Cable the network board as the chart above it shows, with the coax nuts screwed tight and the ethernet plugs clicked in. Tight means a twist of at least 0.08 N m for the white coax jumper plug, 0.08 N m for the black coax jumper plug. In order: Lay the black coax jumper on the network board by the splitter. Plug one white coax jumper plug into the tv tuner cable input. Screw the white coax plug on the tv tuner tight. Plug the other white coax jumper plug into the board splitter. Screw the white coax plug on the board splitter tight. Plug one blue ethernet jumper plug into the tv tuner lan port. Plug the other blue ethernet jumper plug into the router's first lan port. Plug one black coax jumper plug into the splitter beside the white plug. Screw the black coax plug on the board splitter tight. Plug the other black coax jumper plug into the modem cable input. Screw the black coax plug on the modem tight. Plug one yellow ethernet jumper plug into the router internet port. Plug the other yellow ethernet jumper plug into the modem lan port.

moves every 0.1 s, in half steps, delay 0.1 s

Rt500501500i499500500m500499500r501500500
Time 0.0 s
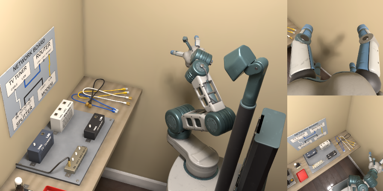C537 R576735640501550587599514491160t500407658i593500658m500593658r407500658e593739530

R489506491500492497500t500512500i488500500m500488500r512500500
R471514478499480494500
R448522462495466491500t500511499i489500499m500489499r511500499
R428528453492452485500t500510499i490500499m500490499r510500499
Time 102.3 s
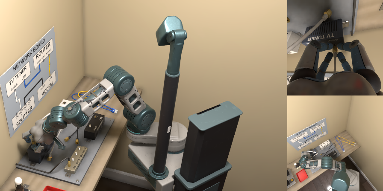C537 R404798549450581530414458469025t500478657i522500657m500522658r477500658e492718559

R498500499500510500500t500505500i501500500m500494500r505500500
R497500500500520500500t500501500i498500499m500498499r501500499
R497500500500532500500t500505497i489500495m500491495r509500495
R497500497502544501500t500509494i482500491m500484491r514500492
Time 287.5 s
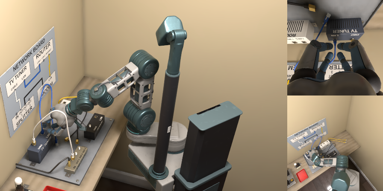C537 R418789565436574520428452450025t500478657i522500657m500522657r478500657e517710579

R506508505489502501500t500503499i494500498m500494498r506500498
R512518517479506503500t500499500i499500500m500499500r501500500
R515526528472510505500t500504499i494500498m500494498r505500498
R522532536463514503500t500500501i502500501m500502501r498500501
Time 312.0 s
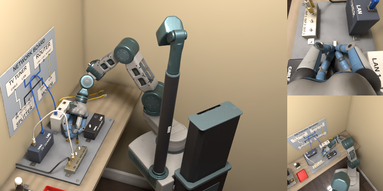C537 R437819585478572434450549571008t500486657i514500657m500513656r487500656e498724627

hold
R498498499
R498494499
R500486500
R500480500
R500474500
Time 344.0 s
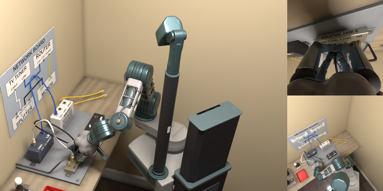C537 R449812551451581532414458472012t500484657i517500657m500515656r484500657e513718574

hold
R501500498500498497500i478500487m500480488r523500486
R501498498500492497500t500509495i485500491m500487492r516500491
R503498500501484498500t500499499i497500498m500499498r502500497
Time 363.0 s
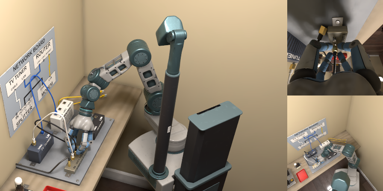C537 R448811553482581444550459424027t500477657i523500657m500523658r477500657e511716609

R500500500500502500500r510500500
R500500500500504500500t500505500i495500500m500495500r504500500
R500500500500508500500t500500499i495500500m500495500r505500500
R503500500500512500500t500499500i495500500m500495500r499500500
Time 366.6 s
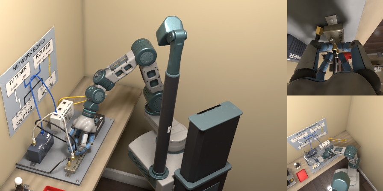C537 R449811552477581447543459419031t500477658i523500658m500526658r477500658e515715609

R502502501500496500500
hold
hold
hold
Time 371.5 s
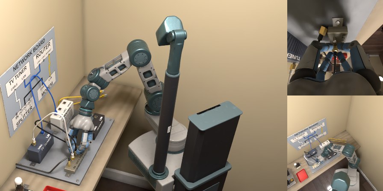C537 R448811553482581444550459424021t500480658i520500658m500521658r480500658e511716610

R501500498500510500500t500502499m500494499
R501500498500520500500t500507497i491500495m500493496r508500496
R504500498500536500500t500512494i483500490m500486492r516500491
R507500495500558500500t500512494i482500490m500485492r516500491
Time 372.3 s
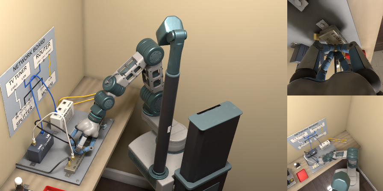C537 R449812552454582466496459409012t500484657i516500657m500515656r486500657e524711606

R505498491500590500500t500515492e476510428
R503498490500590500500
R501498490499590502500
R499498489500590500500
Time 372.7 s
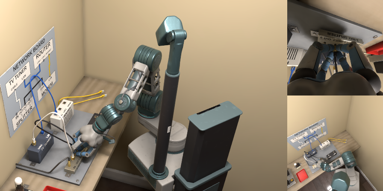C537 R449812552442582497447459426011t500484657i516500657m500514656r486500656e520713592

R499498492500586500500
R501498493500556500500
hold
hold
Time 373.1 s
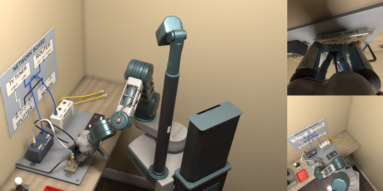C537 R449812551451581532414459472011t500484657i516500657m500514656r486500656e513718574

hold
R501498498501498498500
R501498498501494498500t500510495i484500491m500487492r514500492
R503496500498484499500t500500499i497500497m500499498r501500498
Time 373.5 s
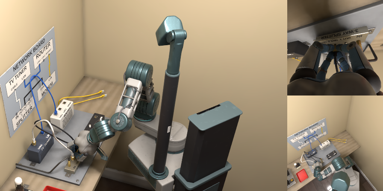C537 R449812551451581532413458472011t500484657i516500657m500514656r486500656e513718573

R503494500498470499500t500494500i506500500m500508501r492500501
R503492503501444498500t500493500i507500500m500509501r491500501
R502492507501422498500t500494501i507500501m500509502r491500501
R502496510501410498500t500498501i504500501m500508502r496500501
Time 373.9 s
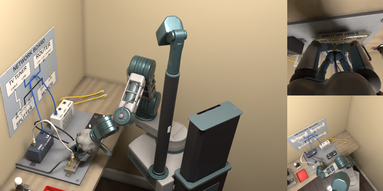C537 R449811551446581523420458458017t500480657i519500656m500517656r482500657e516715582

R501500508500408497500i501500500m500507501r499500500
R501502506500408497500m500505501
R503500503498406499500r501500500
R504500501500404500500i499500500m500502501
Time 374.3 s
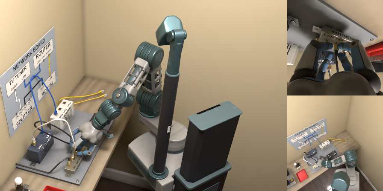C537 R448811553445582482467459415029t500477658i524500657m500525657r476500658e524711602

R497498503500406500500
R491504505500406500500m500500501
R491506508497412500500m500498500
R494506508498444499500m500497499
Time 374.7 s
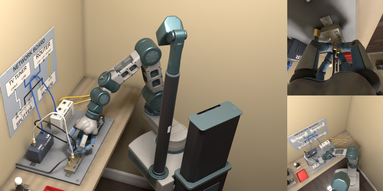C537 R449811552469582451529460413030t500477658i523500657m500526658r477500658e519713608

R496504505500478500500
R500502500500496500500
R502502501
hold
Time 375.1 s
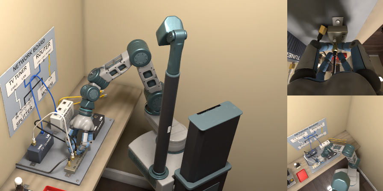C537 R448811552482581444550459424028t500477658i523500657m500524658r477500658e511716609

hold
R500500500500502500500t500506500i495500500m500490500r505500500
R500500500500504500500
R501500498500506500500t500506500m500495500r505500500
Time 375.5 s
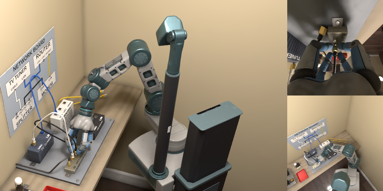C537 R448811553482581444550459424025t500478658i522500657m500522658r478500658e511716610

R501500498500510500500t500501499i495500500m500496500r506500500
R501500498500522500500i495500500m500500499r505500500
R504500498500536500500t500505498i496500498m500494497r504500498
R507500495501558498500t500512495i487500493m500485492r512500493
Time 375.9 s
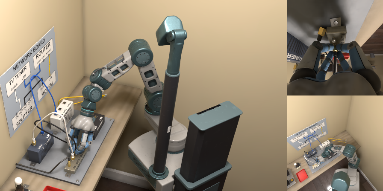C537 R448811553477581446542459419017t500481658i518500658m500517658r484500658e514715609

R506502492501578498500t500517492i479500487m500477487r520500487
R506502492500588500500t500517491i477500486m500475485r522500486
R506502492500588500500i478500487m500476486e518498469
R505500491500588500500i479500487e494506451
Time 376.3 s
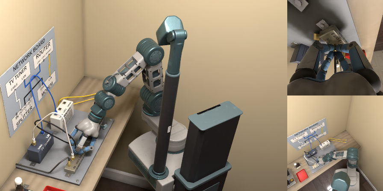C537 R449812553453581465496459409013t500484657i516500657m500515657r485500657e524711606

R503500490500590500500
R502500488500592500500
R501500490502592501500
R498500490502590501500
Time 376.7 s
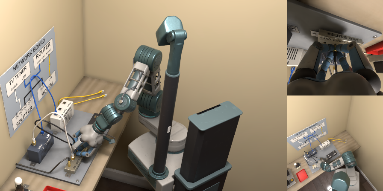C537 R449812552442582501441459430012t500484657i515500656m500515657r485500656e520713592

R498500490500584500500
R498500493499554502500
R500500497500522500500
hold
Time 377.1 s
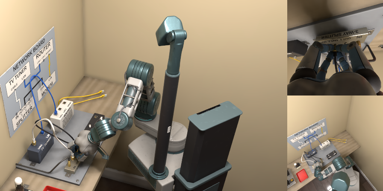C537 R449811551450581532414458471012t500484657i515500656m500515657r486500656e513718574

hold
hold
R501500498500498497500t500514493i483500490m500480488r518500489
R500498500501494498500t500505496i493500495m500492494r507500495
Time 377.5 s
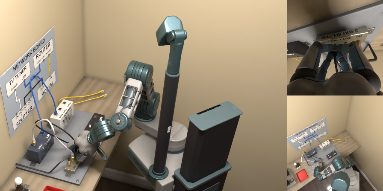C537 R449811551451581532413458473012t500484657i515500656m500515657r486500656e513718573

R500498500500484500500t500496500i504500500m500504499r495500500
R502496501500470500500t500494500i507500501m500508500r492500501
R502494504501444498500t500494501i508500502m500509501r491500501
R501494508501422498500m500509502r494500501
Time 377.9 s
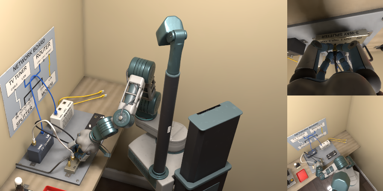C537 R449811551447581526418458462018t500480657i518500656m500517656r482500657e515717578

R501494508498412499500i502500501m500508502r498500501
R502498507500408497500t500501500m500506501
R502500504500406497500t500501500r501500500
R503500503500406497500
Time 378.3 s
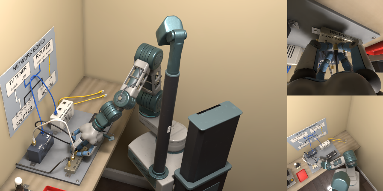C537 R448811553442581492454459421029t500476658i523500658m500525658r476500658e522712598

R504500501500404500500
R493498505499406502500
R489502507499406502500m500500501
R491506508500412500500m500497500
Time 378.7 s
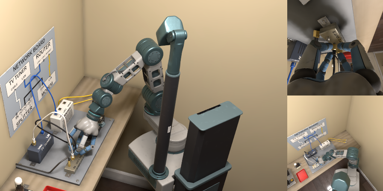C537 R449811552461581457514459410030t500477658i523500658m500526658r477500658e522712608

R494508508498444499500
hold
R502502501500496500500
hold
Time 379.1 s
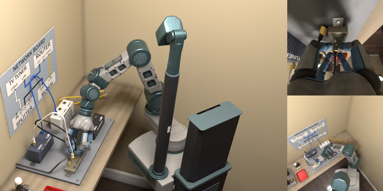C537 R448811553482581444550459424027t500477658i523500658m500524658r477500658e511716610

R500500500
Rt500505500i494500500m500495500r505500500
R500500500500502500500
R500500500500506500500t500505500i494500500m500495500r505500500
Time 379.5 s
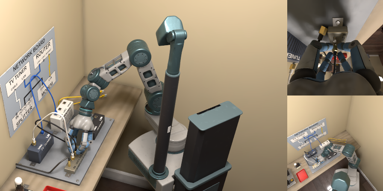C537 R448811553482581444550459424023t500480658i521500658m500521658r479500658e511716610

R501500498500508500500t500505500i499500500m500495500r505500500
R501500498500510500500t500501500m500495500r505500500
R501500498500520500500t500505497i490500495m500493496r507500496
R504500498500536500500t500514492i476500487m500481488r520500488
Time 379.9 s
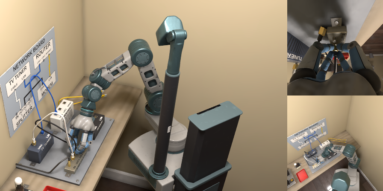C537 R448811553478581446545459421015t500482658i519500658m500516658r484500658e513715609

R507502495501562498500t500519489i470500481m500475483r525500483
R508502494501586498500t500516491i473500484m500478486r522500486
R509502492500598500500t500519489i469500480m500474483r527500482
R508500491500600500500t500521487i465500476m500470479r531500478
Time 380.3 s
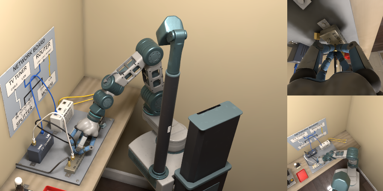C537 R449812553459582460508459409010t500485656i517500657m500514656r486500656e523712607

R505500491500600500500t500522485i464500474m500469477r532500476
R503500490500602500500t500522486e467514408
R501498490499602502500
R501498490499596502500i465500475m500469477r532500476
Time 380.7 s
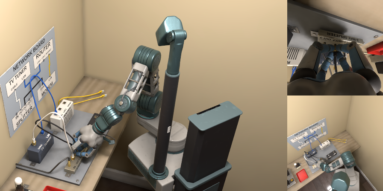C537 R449812552442581504439460432009t500485656i515500656m500513655r486500656e520712594

R499498492499562502500
R498498496497526500500
R499498502497508500500
hold
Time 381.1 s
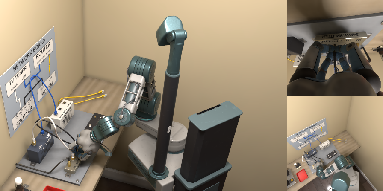C537 R449812551446581523420459457008t500486655i511500655m500513655r484500657e515716579

hold
Rt500519489i473500481m500472480r532500478
Rt500508496i487500492m500486491r518500489
Rt500496501i505500500m500503500r500500498
Rt500491502i511500502m500510502r493500500
Rt500491502i513500503m500511502r493500500
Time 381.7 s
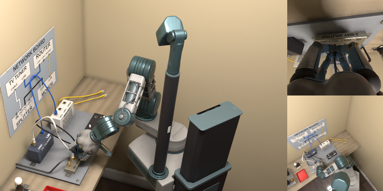C537 R449812551446581523420459458010t500485656i512500655m500514656r483500657e515716579

Rt500493502m500511502r494500501
Rt500498500i504500501m500511502r498500500
Rm500510502
Rt500501500i499500500m500509502
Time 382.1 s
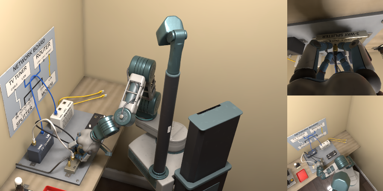C537 R449811551446581523419458458025t500476658i524500658m500520656r477500657e515716579

Rm500507502
hold
hold
R498502499t500501500m500502501
Ri499500500m500498501
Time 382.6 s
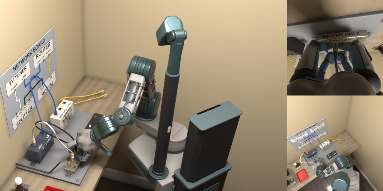C537 R449811551446581524419458459029t500477658i523500658m500526658r477500657e515716579

Rm500497500r501500500
hold
Rm500498500
R501498498m500498500
R504494498
R508488496
R511480493
